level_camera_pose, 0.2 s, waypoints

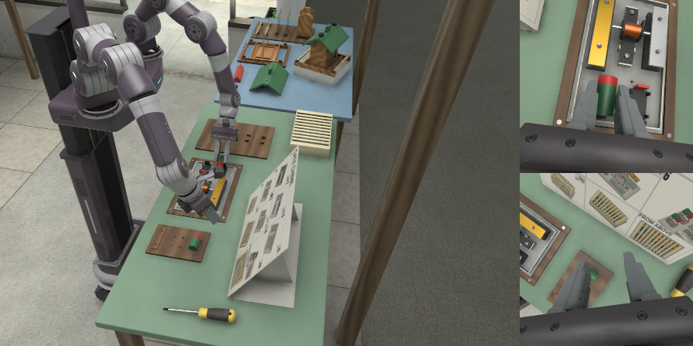R -100 869 804, 35 91 24, 57 0 -82, 44. L -99 1001 1202, -12 79 -60, -98 0 18, 25. Base. Camera 1074, 3 66 75, 100 -5 0
R475717451535591524557500418044 L475750550488579440402500518025 B500500500

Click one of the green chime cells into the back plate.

L475753551489579440402500518017 B500499500
